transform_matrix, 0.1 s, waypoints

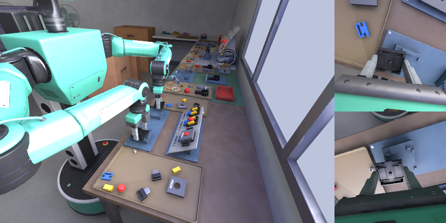R 475 -123 67, 0 -1 -100, 10 100 -1, 59. L 472 136 66, 1 1 -100, 19 -98 0, 59. Base. Camera 720 -558 521, -23 79 -57, 96 29 3
right matrix: -0.995 0.096 0.003 0.475 0.096 0.995 -0.009 -0.123 -0.004 -0.009 -1.000 0.067; gripper: 0.059
left matrix: 0.981 0.195 0.013 0.472 0.195 -0.981 0.007 0.136 0.014 -0.004 -1.000 0.066; gripper: 0.059
base: 0.000 0.000 0.000

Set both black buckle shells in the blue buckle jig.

right matrix: -1.000 0.031 0.002 0.471 0.031 1.000 -0.003 -0.108 -0.002 -0.003 -1.000 0.065; gripper: 0.049
left matrix: 0.996 0.090 0.014 0.469 0.090 -0.996 0.003 0.116 0.015 -0.002 -1.000 0.065; gripper: 0.049
base: 0.000 0.000 0.001
